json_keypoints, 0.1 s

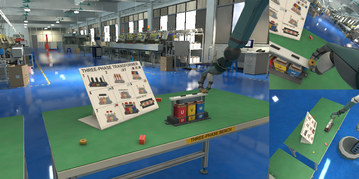R 549 170 148, 0 22 -98, 100 1 0, 19, tips 10 30 123, 24 64 125, 7 64 125. Base. Camera -403 861 416, 93 -30 -23, -31 -95 -1
{"arm": {"points": [549.1, 144.5, 265.2, 529.8, 170.2, 148.0, 568.8, 170.6, 148.1], "thumb": [9.8, 30.0, 123.4], "index": [23.8, 63.6, 124.8], "middle": [6.8, 64.4, 125.0]}, "base": [0.0, 0.0, 0.000]}

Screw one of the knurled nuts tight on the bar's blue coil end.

{"arm": {"points": [548.6, 141.6, 264.4, 537.4, 170.4, 147.8, 561.1, 169.7, 147.8], "thumb": [21.8, 58.0, 112.4], "index": [21.9, 53.2, 121.3], "middle": [5.6, 48.9, 118.8]}}
